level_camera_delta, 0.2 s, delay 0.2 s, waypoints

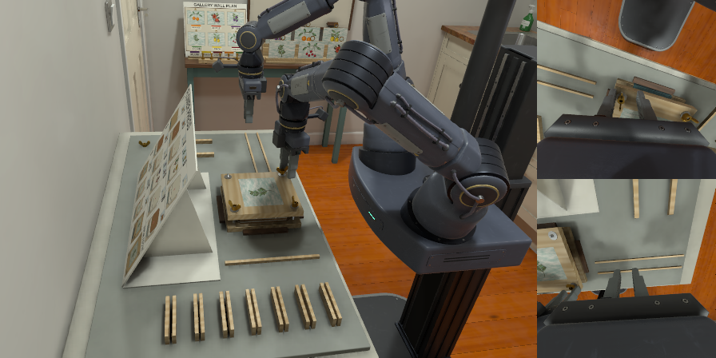R -24 498 1118, 0 100 0, -18 0 98, 20. L 89 572 961, 0 100 0, 40 0 -92, 36. Base. Camera 656, 4 53 85, 100 -7 0

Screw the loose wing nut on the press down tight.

R500500500 L519501492500485500501 B500500500
